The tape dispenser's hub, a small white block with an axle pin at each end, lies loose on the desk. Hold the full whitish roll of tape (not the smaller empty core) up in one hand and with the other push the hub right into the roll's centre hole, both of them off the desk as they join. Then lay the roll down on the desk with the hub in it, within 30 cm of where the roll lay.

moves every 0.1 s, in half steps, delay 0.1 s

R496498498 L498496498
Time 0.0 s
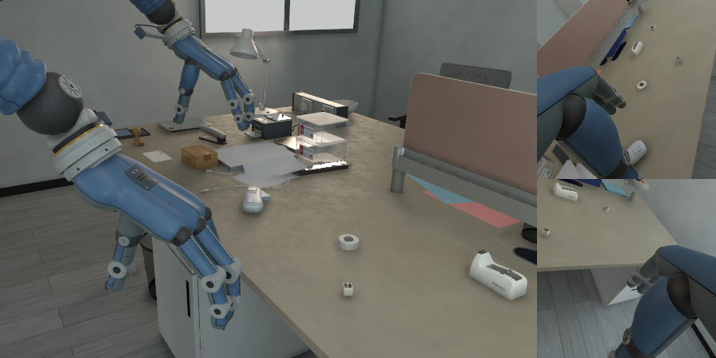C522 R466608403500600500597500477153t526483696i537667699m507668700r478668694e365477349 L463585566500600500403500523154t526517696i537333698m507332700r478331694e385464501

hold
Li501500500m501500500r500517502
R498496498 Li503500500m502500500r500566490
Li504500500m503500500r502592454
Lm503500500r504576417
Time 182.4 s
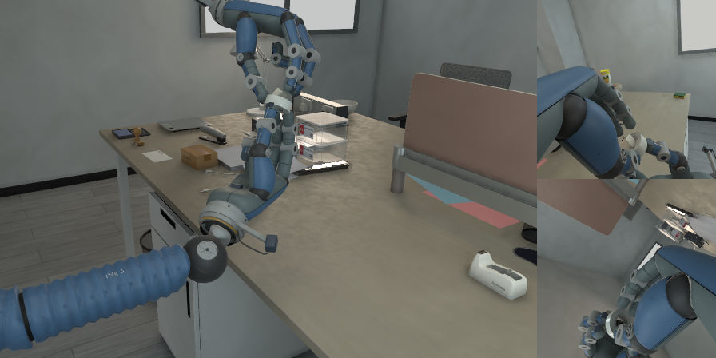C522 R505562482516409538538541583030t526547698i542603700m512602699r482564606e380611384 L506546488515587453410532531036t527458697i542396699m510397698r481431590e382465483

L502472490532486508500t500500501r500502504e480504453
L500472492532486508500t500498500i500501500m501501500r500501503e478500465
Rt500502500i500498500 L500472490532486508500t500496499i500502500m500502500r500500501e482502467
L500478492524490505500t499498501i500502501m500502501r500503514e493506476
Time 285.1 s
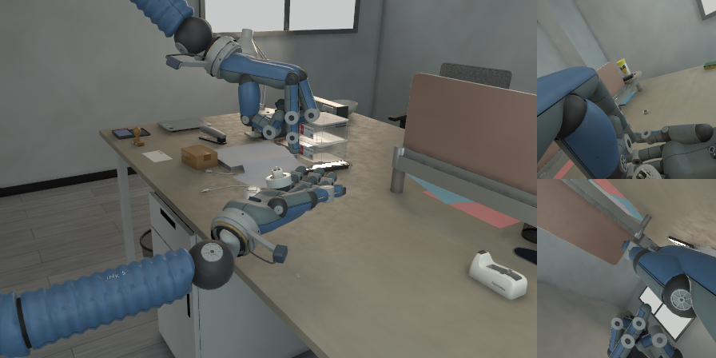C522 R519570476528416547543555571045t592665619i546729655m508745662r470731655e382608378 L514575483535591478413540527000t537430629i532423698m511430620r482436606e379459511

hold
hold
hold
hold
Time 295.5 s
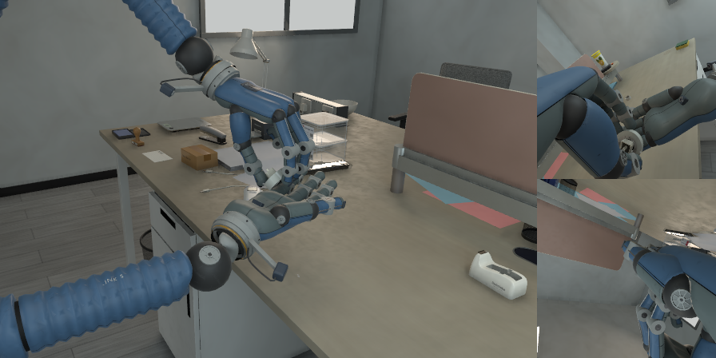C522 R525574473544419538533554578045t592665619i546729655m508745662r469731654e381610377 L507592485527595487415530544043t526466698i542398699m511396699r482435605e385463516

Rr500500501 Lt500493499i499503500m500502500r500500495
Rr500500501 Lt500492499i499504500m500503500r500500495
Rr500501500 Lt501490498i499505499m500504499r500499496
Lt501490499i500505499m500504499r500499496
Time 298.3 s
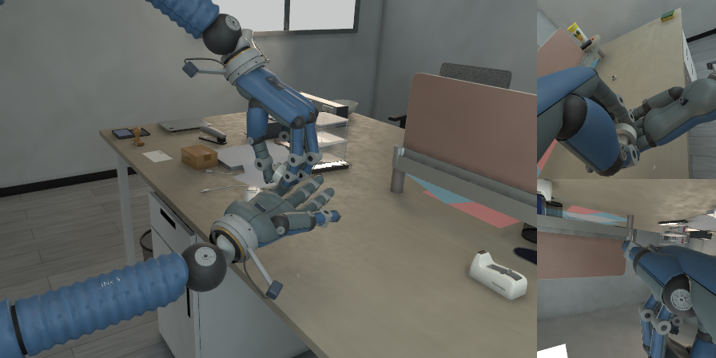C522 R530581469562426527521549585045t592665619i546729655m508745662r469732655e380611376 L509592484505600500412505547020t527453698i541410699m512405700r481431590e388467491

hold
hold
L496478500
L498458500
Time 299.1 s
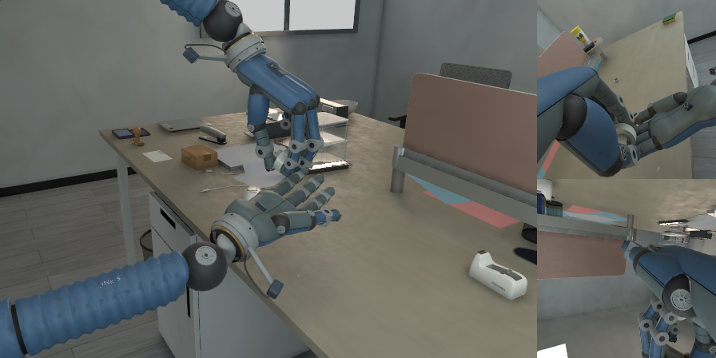C522 R530580469562426527521549585045t592665619i546729655m508745662r470731656e381611376 L510584485505600500412505546019t527453697i541410699m511405700r481431590e385466489

R490488502494500490500 L552464584502498504500t500490498i499504499m500506498e564546531
R484478507487500481500 L556482591502496504500t500489498i499505499m500507498e572554545
R478470509483500471500 L559492595502496504500
R472464509480500465500 L559494595502496504500t501488497
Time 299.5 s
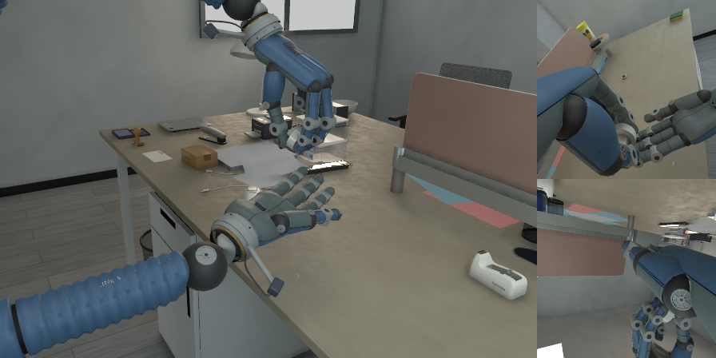C522 R529579470559425530523551583045t592665619i546729655m508745662r469731655e381611376 L518577497502600501411501546019t527453698i542410700m511405700r481431590e391470492

R469464512480500463500 L559496595i499505498
R467466514480500463500 L557502595502496502500i499506498m499508497
R469470514482500467500 L554516591502496502500e575582568
R473474511485500471500 L554532587502496502500
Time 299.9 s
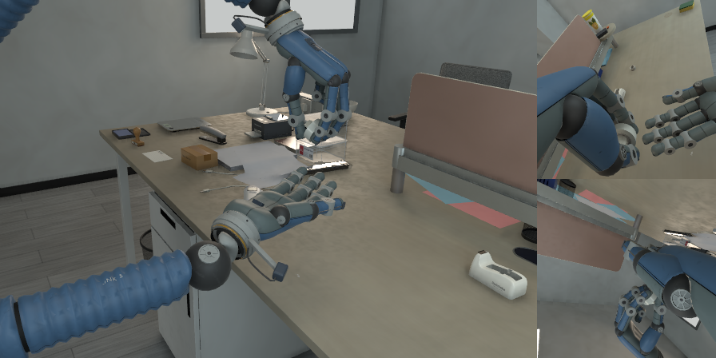C522 R524574473543419539533555577045t592665619i546729655m508745662r469731655e381610377 L528577514499600502410498544019t527453698i542411700m511406700r481431590e402479501

R476478509487500475500 L550552578502496502500
R480482507489500481500 L543570568
R484488503493500486500 L537584556502496500500
L532592549502496500500
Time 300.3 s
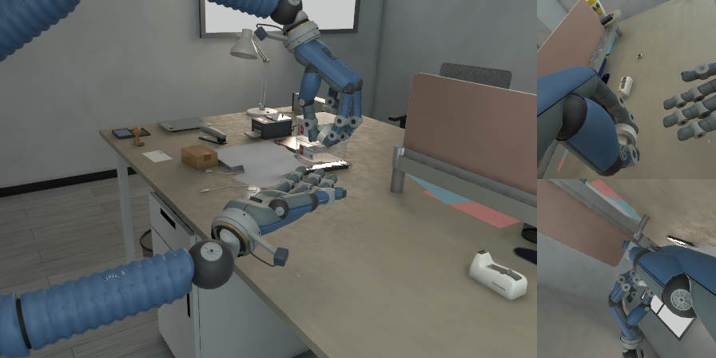C522 R520571476531417546541555572045t592665619i546729655m508745662r469731655e382609378 L537584528495600502410495543019t527453698i542411700m511406700r481431590e412492511

L528596539502496500500
L524600533502496500500
L517604525502496502500e542606534
L511608517
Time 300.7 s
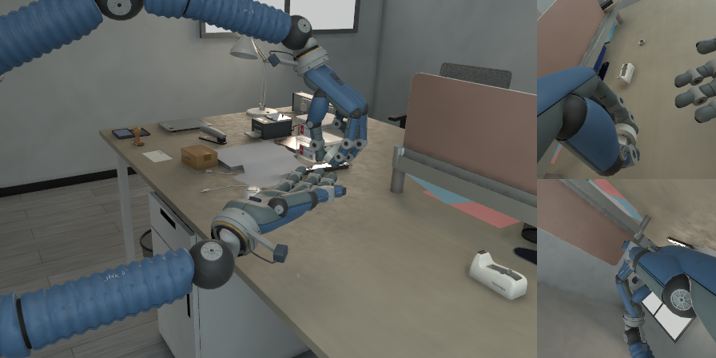C522 R519571476529417547543555571045t592665619i546729655m508745662r469731655e382609378 L543601536493600503409492541019t527453698i542411700m511406700r481431590e420506517

L504610508502498502500
L500612502
L498610498502496502500
L496610496
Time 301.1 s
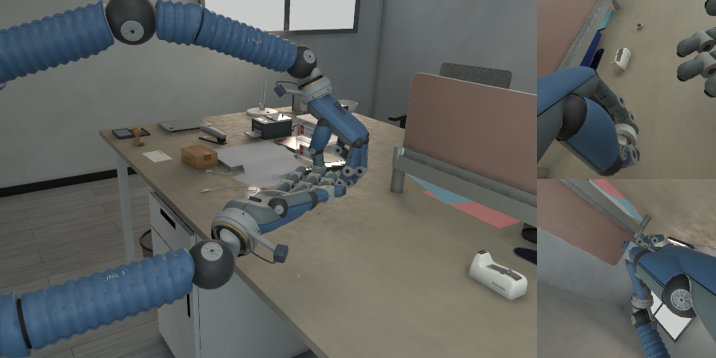C522 R519570476529417547543555571045t592665619i546729655m508745662r469731655e382609378 L545619538490599504409490540019t527453698i542411700m511406700r481431590e425518520

L496604496
L494596496500498500500
L494578496e515586519
L494560496e511574519
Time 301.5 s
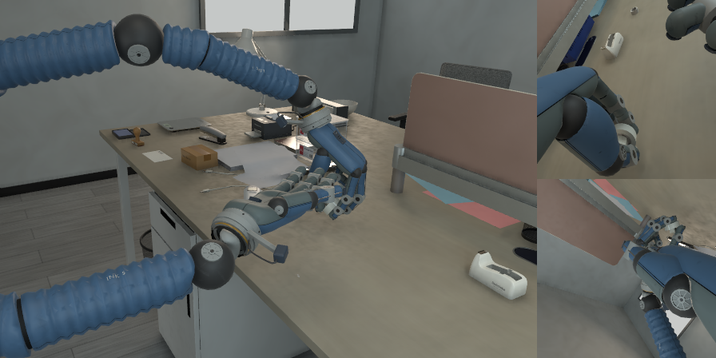C522 R519571476529417547543555571045t592665619i546729655m508745662r469731655e382609378 L545638538489599504408488538019t527453698i542411700m511406700r481431590e428530520

L494534498
hold
hold
Lt500489498i499505499m500507498
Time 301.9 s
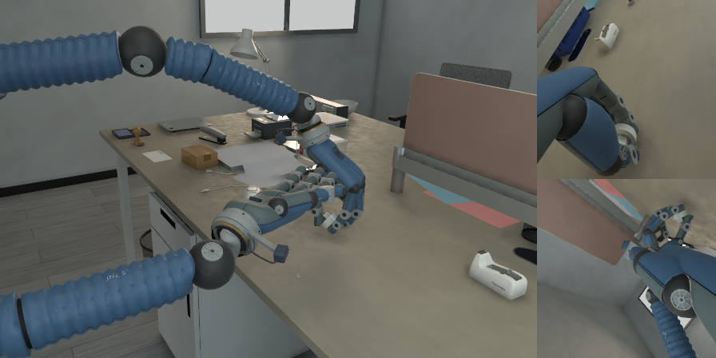C522 R519570476528417547543555571045t592665619i546729655m508745662r469731655e382609378 L544647538488599504408488538019t527453698i542411700m511406700r481431590e428534521

Lt500491499i499504499m500506498
hold
hold
L496494498t501489498i499505499
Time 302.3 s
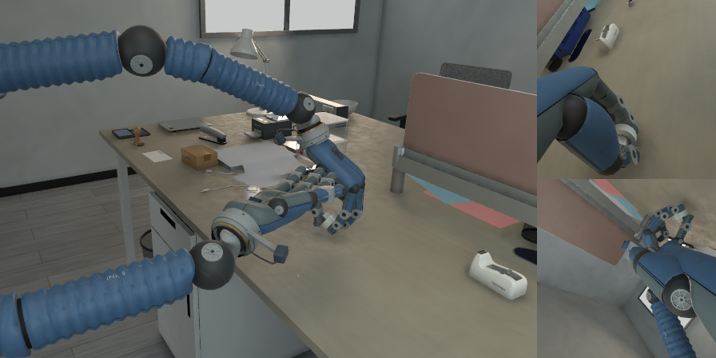C522 R519571476528417547543555571045t592665619i546729655m508745662r469731655e382609378 L544646538489599504408488538019t526454698i542411700m511406701r481431590e428534521

L496492496
hold
hold
Lm499508497
hold
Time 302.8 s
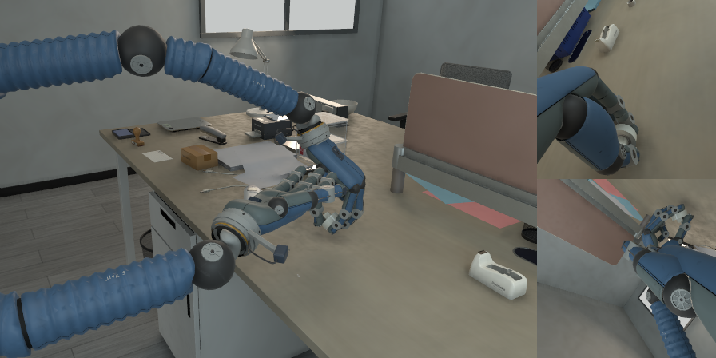C522 R519570476528417547543555571045t592665619i546729655m508745662r469731655e382609378 L545646538489599504408488538019t526454699i541411700m511406701r481431590e428534521

hold
L494504498
L494512498
L494518498
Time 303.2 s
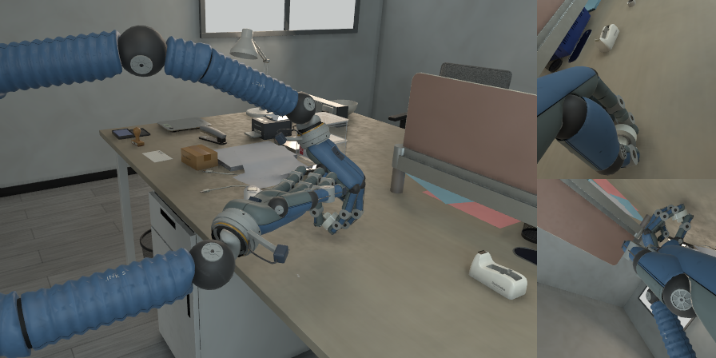C522 R519570476528417547543555571045t592665619i546729655m508745662r469731655e382609378 L545647538489599504408488538019t526454699i541412700m511406701r481431590e428534521

L494516500
L494512500
L494508498
L494504498500500498500t500490498i500502499m500504498r500502504
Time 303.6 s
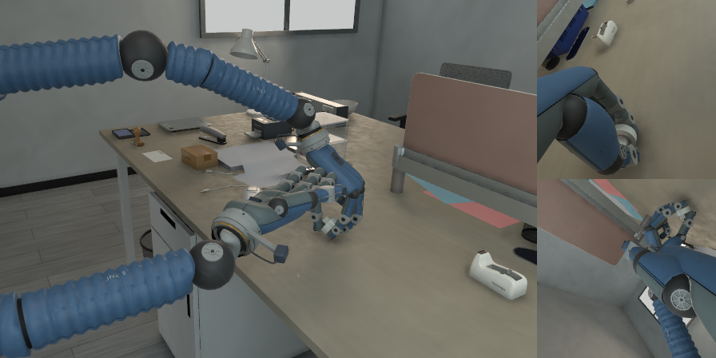C522 R519570476528417547543555571045t592665619i546729655m508745662r469731655e382609378 L544650538489599504408488538019t526454699i541412700m511406701r481431590e429537521

L494498498500500496500t500493499i501493501m500499499r501504510
L494496498500500494500t500496499i500489499m500494499r501502510
L494494498498500494500t500496500i500490501m500496499r500501509
L494494500498500494500t500502499i500491499m500493498r500501508
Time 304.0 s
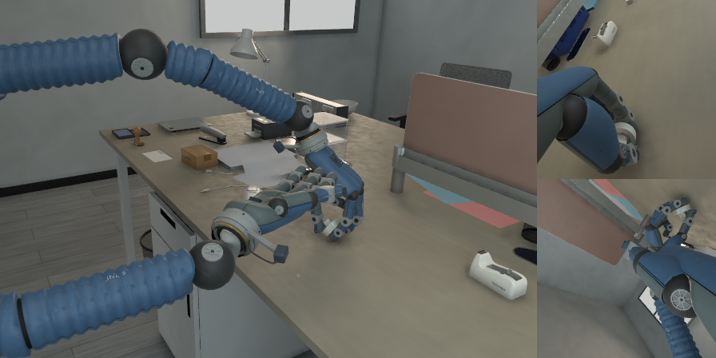C522 R519570476528417547543555571045t592665619i546729655m508745662r469731655e382609378 L544651538491599504408490538023t527451698i542403700m511401700r482434600e429536521

R496494498 L494494500498500494500t499502500i500496500m500496499
L494494500498500494500t499506499i500494499m500492499
L494494500498500494500t500504500i500496500m500497501
L496494500498500494500t500506500i500494500m500495501
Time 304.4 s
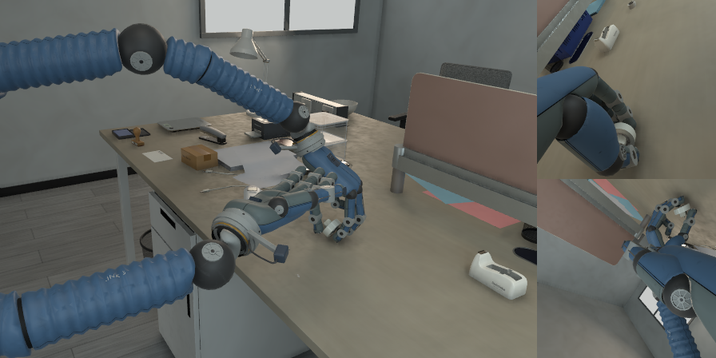C522 R519570476528417547543555572045t592665619i546729655m508745662r469731655e382609378 L545651538494600502408494538034t526455698i542396700m511393699r482435607e428533522

L500494498498500494500
L502494496498500494500t500506500i500495500m500495500
L502494496498498494500t500503500m500498500
L502494496498498494500t500506500i500494500m500495500
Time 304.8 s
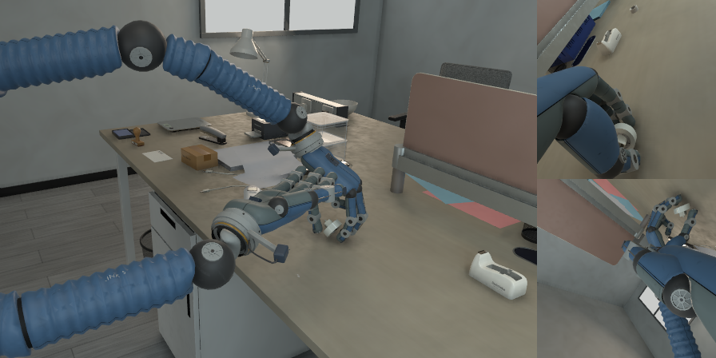C522 R519570476528417547543555571045t592665619i546729655m508745662r469731655e382609378 L545651538497600501408497538046t526461698i542389700m511389700r482435607e428532523

L504494496498500494500t500504500i500497500m500497500
L504494496t500506500i500494500m500494500
L504496496t500503500i500497500m500497500
L504496496t501506500i500494500m500494500
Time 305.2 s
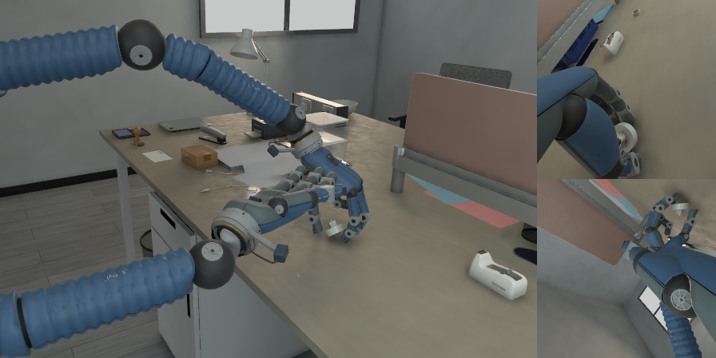C522 R519570476528417547543555571045t592665619i546729655m508745662r469731655e382609378 L547651537500600500408500538057t526466698i542383700m511383700r482435607e427531524

L504496496t501503500i500497500m500497500
L504496494t500506501i500495500m500495500
L504496494
L504496494t500503500
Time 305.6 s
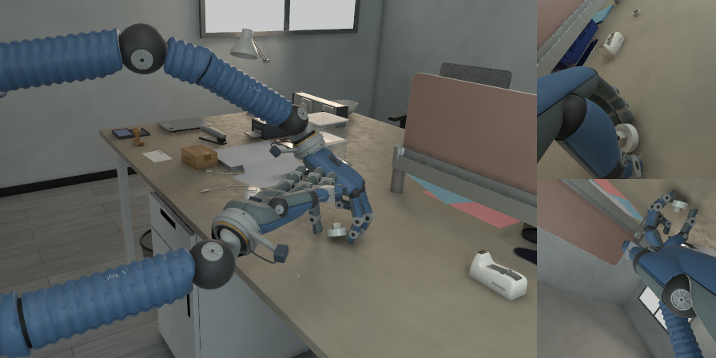C522 R519570476528417547543555571045t592665619i546729655m508745662r469731655e382609378 L548651536500600500408500538068t526472698i542378700m511378700r482435607e428533524

L502498496
L502498496
hold
hold
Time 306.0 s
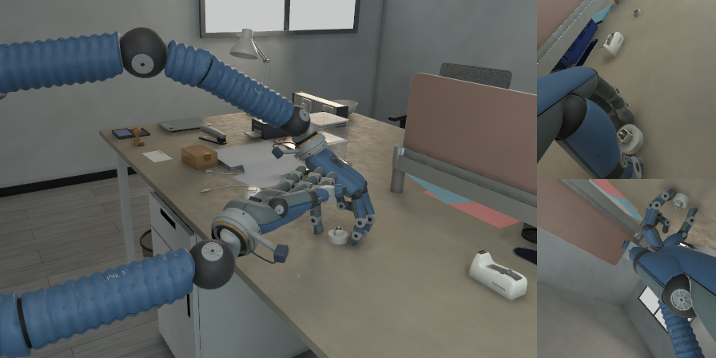C522 R519570476528417547543555571045t592665619i546729655m508745662r469731655e382609378 L549652536500600500408500538071t526474698i542377700m511377700r482435607e428535524

L496494498
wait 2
L498496498t500496500i500504500m500504500
L500500496i500502500m500502500r500500499
L500500496i500504500m500503500r500500499
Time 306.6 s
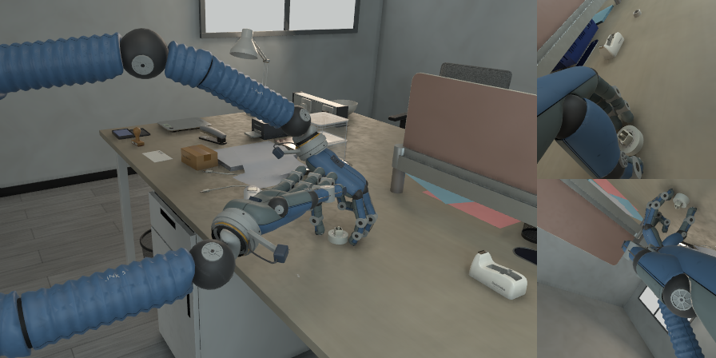C522 R519570476528417547543555571045t592665619i546729655m508745662r469731655e382609378 L550652536500600500408500538067t526472698i542379700m511379700r482435607e428536523

Lt500498500
Lt500494499i500504499m500504499r500500497
Lt501490499i499505499m500506499r500500495
Lt501490499i499505500r500500495
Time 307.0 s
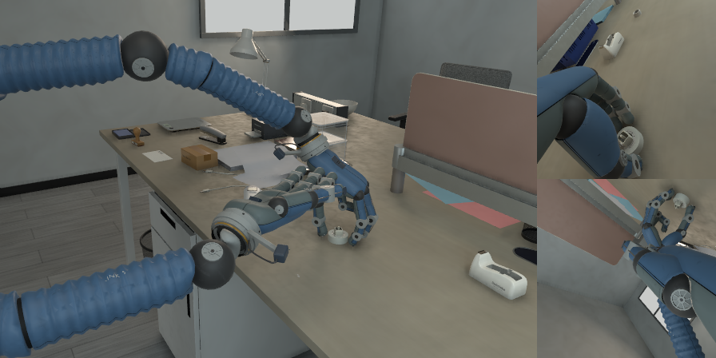C522 R519570476528417547543555571045t592665619i546729655m508745662r469731655e382609378 L550652535500600500408500538059t526467698i542383699m511382699r482435604e429537523

Lt500492499i500504500m500504499r500500495
Lt500494499i500505499m500504499r500500495
Lt500494499i500505499m500505499r500499496
Lr500499496
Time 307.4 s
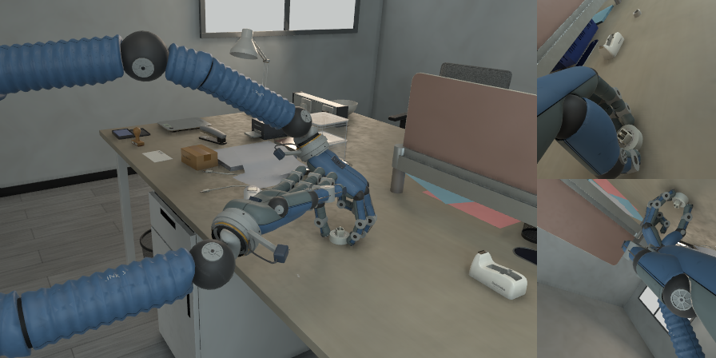C522 R519570476528417547543555571045t592665619i546729655m508745662r469731655e382609378 L550652535500600500408500538047t527460697i541387699m511387699r482435597e429537523

Li500504500r500499496
Lt500494499m500504499r500499496
Lt500493499i500505499r500499497
Lm500505499r500498498
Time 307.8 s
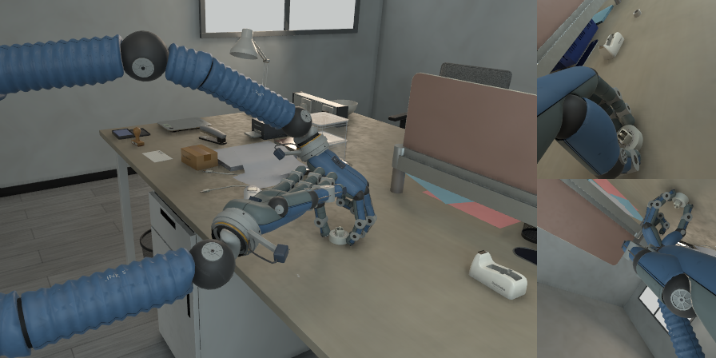C522 R519570476528417547543555571045t592665619i546729655m508745662r469731655e382609378 L550652535500600500408500538047t527460697i542388699m511387699r482434592e429537523

hold
Li499504500r499498499
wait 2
L496478498
L496458498500500500500
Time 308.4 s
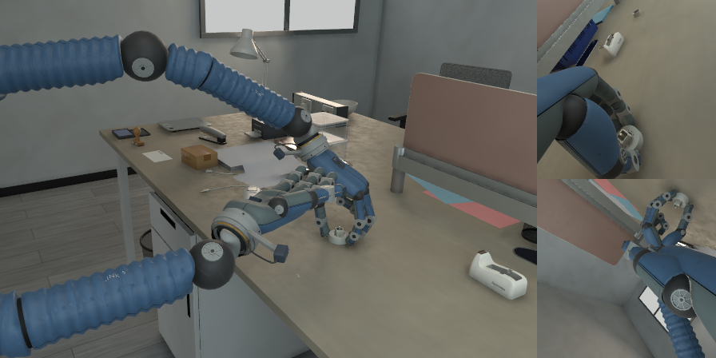C522 R519570476528417547543555571045t592665619i546729655m508745662r469731655e382609378 L550652535500600500408500538046t527461697i542389700m511388699r481431590e429537523

L496428496t500491499i500505499m499505499
L496406496500502500500e496482504
L496388498
L496380500500504502500
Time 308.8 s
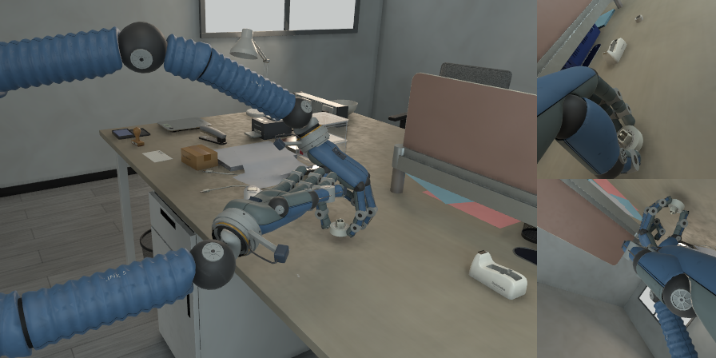C522 R519570476528416547543555572045t592665619i546729655m508745662r469731655e382609378 L550644535500600500408500539046t527461698i542389700m511388699r481431590e428531522

L496374502
L496374498500504504500
L496372496502504502500
L494372494502506502500
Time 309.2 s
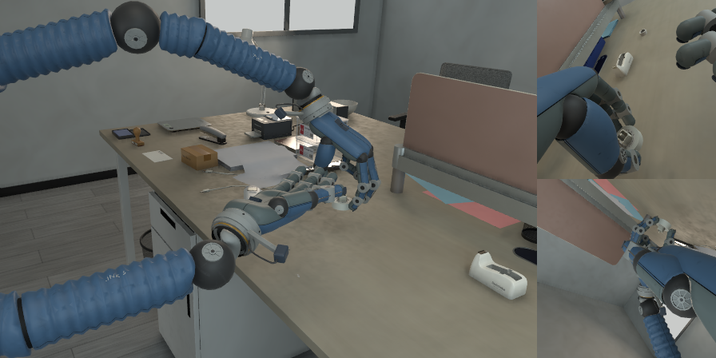C522 R519570476528416547543555572045t592665619i546729655m508745662r469731655e382609378 L550625535499600499408500540046t527461698i542389700m511388699r481431590e425521522

L488372491e494484506
L479374487500504502500e492478506
L471378479500504502500e488468499
L463380472500504504500e486464491
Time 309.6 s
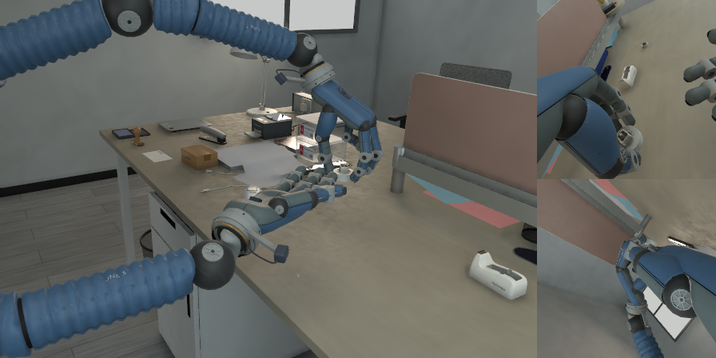C522 R519570476528416547543555572045t592665619i546729655m508745662r469731655e382609378 L549604534499600500410499543046t526461698i542389700m511388699r481431590e422511520

L456388460500506504500
L450396450
L441412435500506502500
L436430421
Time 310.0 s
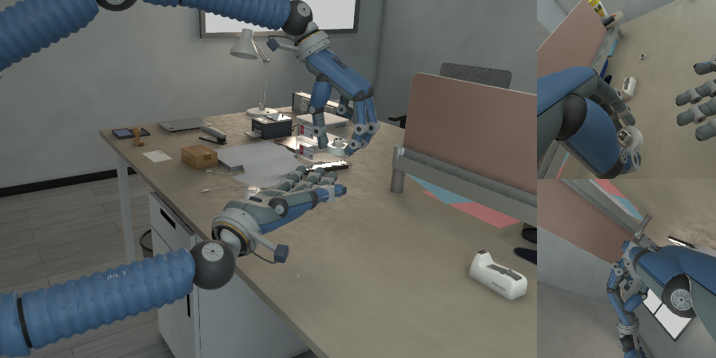C522 R519570476528416547543555572045t592665619i546729655m508745662r469731655e382609378 L543586529498600500411498545046t526461698i542389700m511388699r481431590e416498516

L434452409502506504500
L433470401e469462435
L433486395502506506500e471468437
L433492393500506504500e469472437
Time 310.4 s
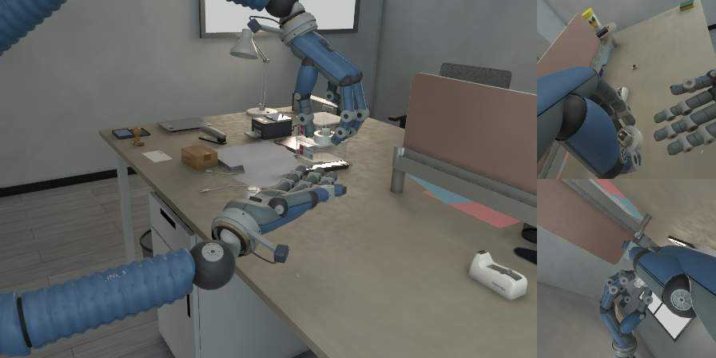C522 R519570476528416547543555572045t592665619i546729655m508745662r469731655e382609378 L533577515498600501412498547046t526461698i542389700m511388699r481431590e407484505

L433494393500506504500e471478435
L433494395e471482437
L435504395500506504500
L437514401
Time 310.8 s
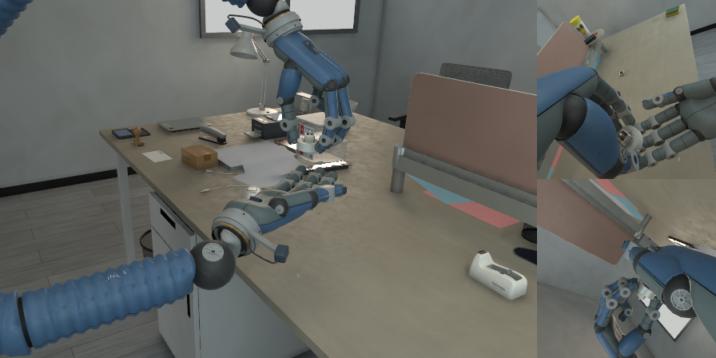C522 R519570476528416547543555572045t592665619i546729655m508745662r469731655e382609379 L522577498497600502413496549046t527461698i542389700m511388699r481431590e397476493

L448536418
L463552442498504504500
L478556467
L489550484e532528506
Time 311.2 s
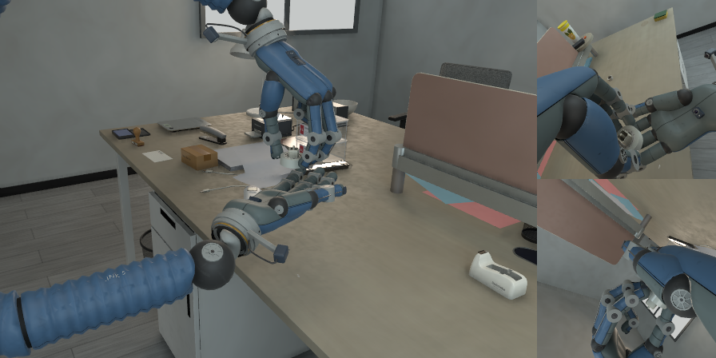C522 R519570476528416547543555572045t592665619i546729655m508745662r469731655e382609379 L514582484496600503414495551046t527461698i542389700m511388699r481431590e392473484

L496530494e528524509
L496512496500500500500e522518509
Le518516505
hold
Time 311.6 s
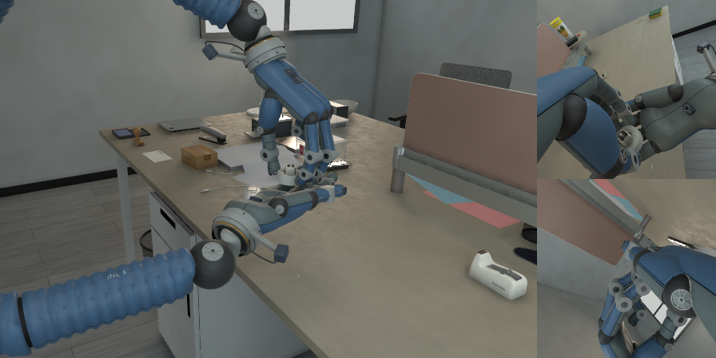C522 R519570476528417547543555571045t592665619i546729655m508745662r469731655e382609378 L513589482495600502415495552046t526461698i542389700m511388699r481431590e394474484

L496496500
hold
L496500500
L492506500
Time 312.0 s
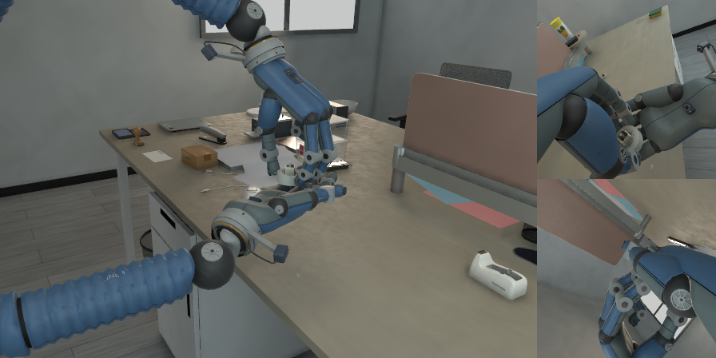C522 R519570476528417547543555571045t592665619i546729655m508745662r469731655e382609378 L513589482495600502415495552046t526461698i542389700m511388699r481431590e393474485

L490510500
L492512500
L496508500
L496504498
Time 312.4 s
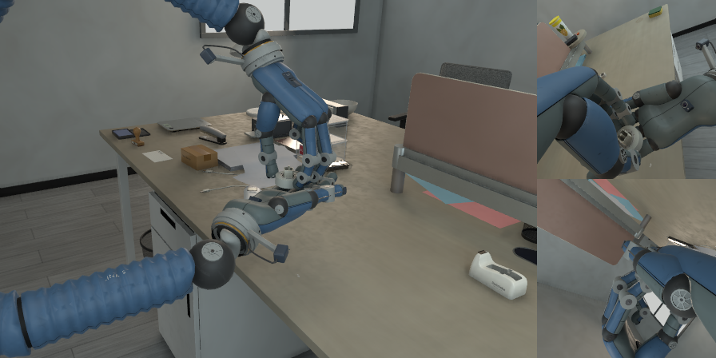C522 R519570476528417547543555571045t592665619i546729655m508745662r469731655e382609378 L512591482495600502415495552046t526461698i542389700m511388699r481431590e394474485

L496502498t501492498r500501501
Lt500499500i499499500m501500500r501503507
Lt500506500i500494500m501494500r501502508
Lt500509500i500492500m500492500r501503511
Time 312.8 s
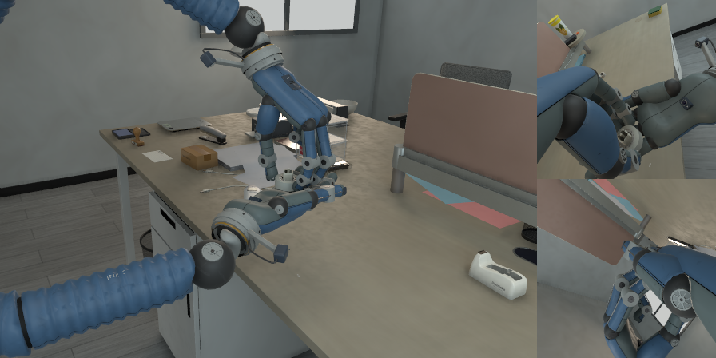C522 R519570476528417547543555571045t592665619i546729655m508745662r469731655e382609378 L512592483495600502415495552047t527461698i542389700m511388699r481433593e394474485

Lt500509500i500493500r500502510
Lt500504500i500497500
hold
hold
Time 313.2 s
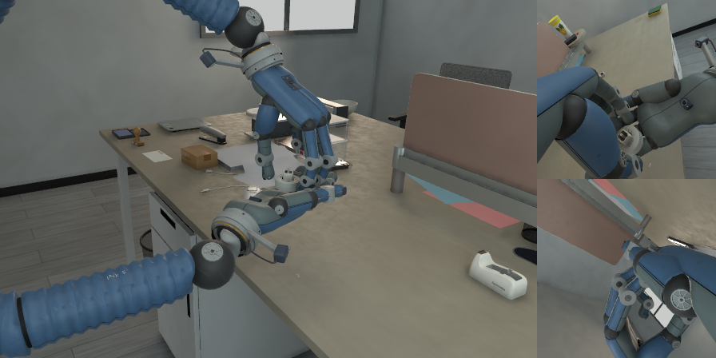C522 R519570476528417547543555571045t592665619i546729655m508745662r469731655e382609378 L512592483495600502415495552064t526470698i542380700m511380699r482436606e394474485

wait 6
L498492498
L498486498
L498478498
L498470498
L498462498
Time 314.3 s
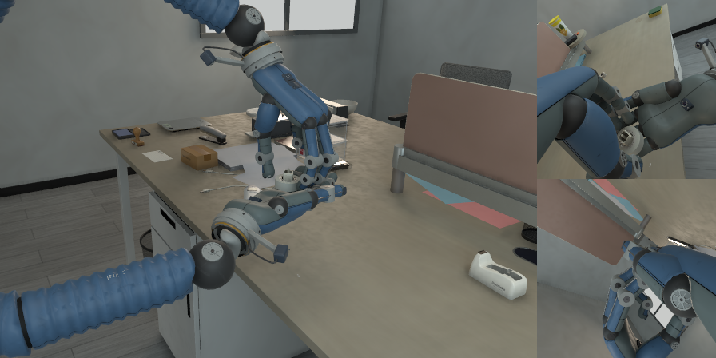C522 R519570476528417547543555571045t592665619i546729655m508745662r469731655e382609378 L512591482495600502415495552064t526470698i542381700m511380699r482436606e394474485

L500456498
L500458498
L498472498
hold
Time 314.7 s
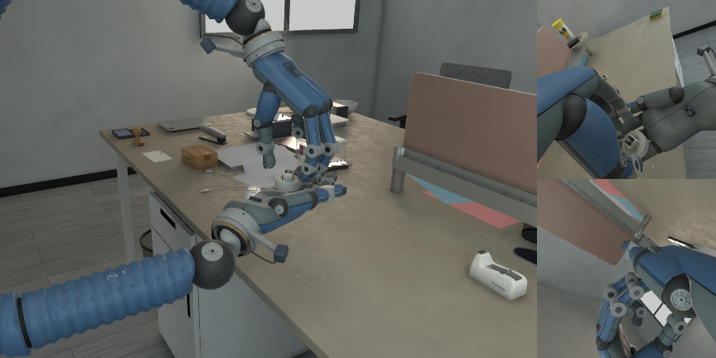C522 R519570476528417547543555571045t592665619i546729655m508745662r469731655e382609378 L512585482495600502415495552064t526470698i542381700m511380699r482436606e392473484

hold
hold
L496486498
L496478496498500500500
L494468490492500502500
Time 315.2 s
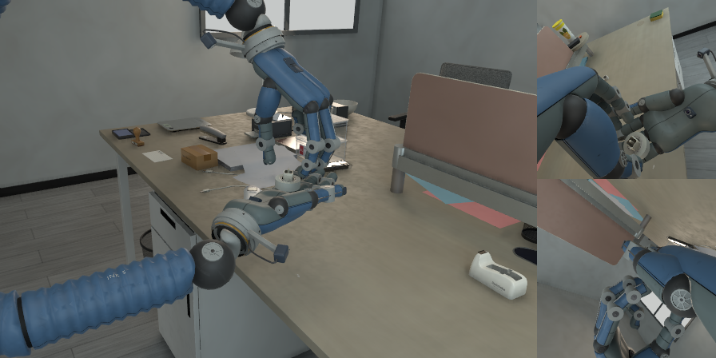C522 R519570476528417547543555571045t592665619i546729655m508745662r469731655e382609379 L512583482495600502415495552064t526470698i542381700m511380699r482436606e392473483

L489468483484500505500e520508533
L487470473472498509500e527508553
L482474465461498514500
L480476459455496516500
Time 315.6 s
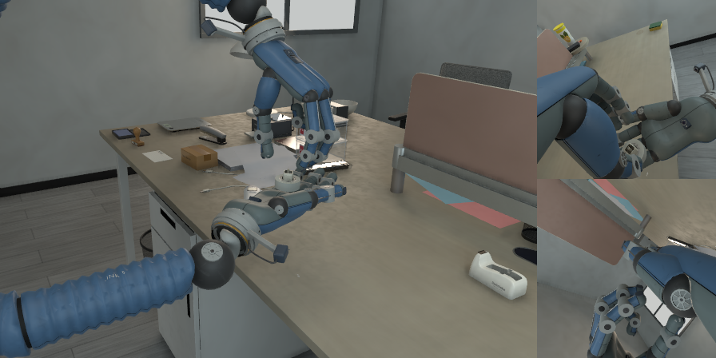C522 R519570476528417547543555571045t592665619i546729655m508745662r469731655e382609378 L511578479492599492415497552064t526470698i542381700m511380699r482436606e391471487

L478474457453494516500
L478470455451494516500
L478466455451494516500
L480462457451494516500
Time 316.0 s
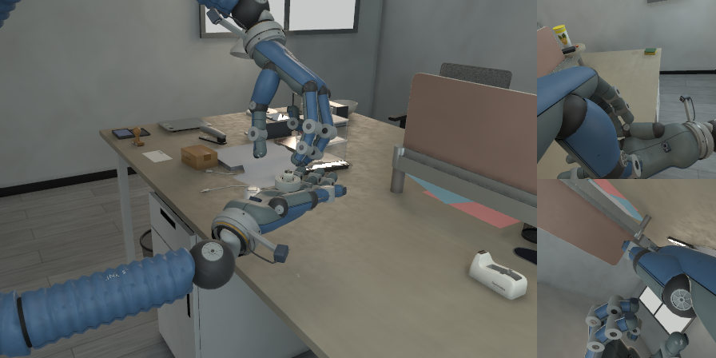C522 R519570476528417547543555571045t592665619i546729655m508745662r469731655e382608378 L507574470483592466413503550064t526470698i542381700m511380699r482436606e394471498

L482462461453492516500e530524573
L482460463453490518500
L482458463453490518500
L484456465453490518500
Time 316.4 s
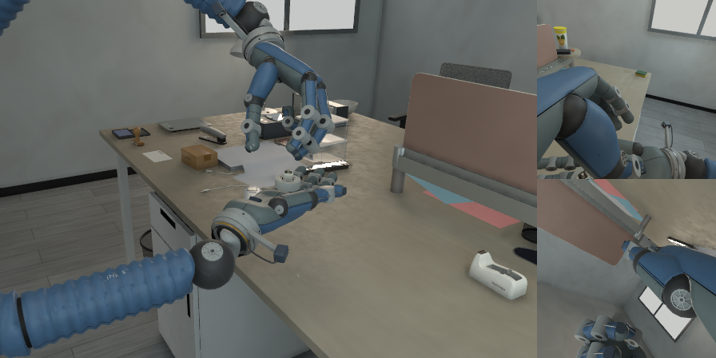C522 R519570476528417547543555571045t592665619i546729655m508745662r469731655e382609378 L504567462477578442411507544064t526470698i542381700m511380699r482436606e396472510

L486454467453490518500
L488454469453490520500
L491454472455488520500
L491452474455488520500
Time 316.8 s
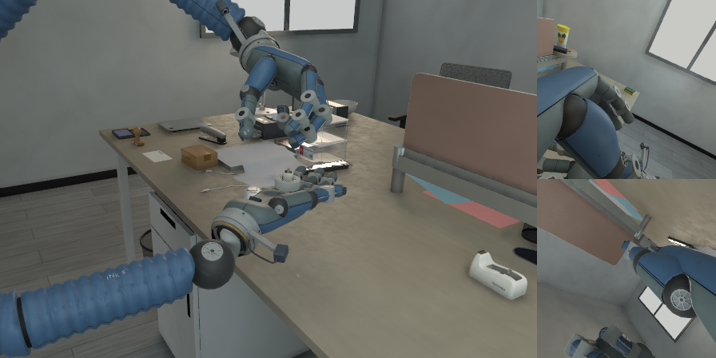C522 R519570476528417547543555571045t592665619i546729655m508745662r469731655e382609378 L502559456474557422407508537064t526470698i542381700m511380699r482436606e397473519

L493452476455488520500
L493456476455488522500e522534549
L495462482457488522500e524538551
L497468488457488524500
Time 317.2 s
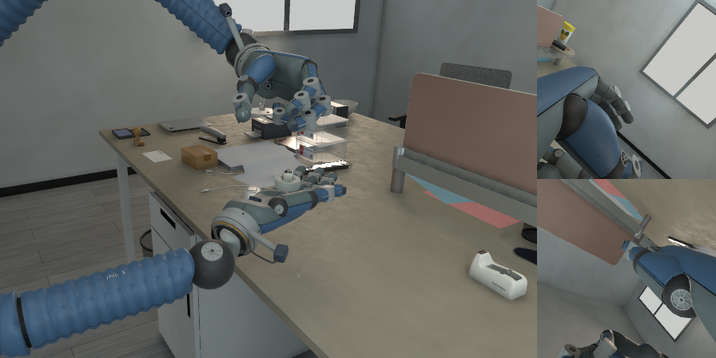C522 R519570476528417547543555571045t592665619i546729655m508745662r469731655e382609378 L502550451474532409404505529064t526470698i542381700m511380699r482436606e398476527

L502470492457486524500
L502476492457486524500
L504478494457486524500
L504484496459488526500
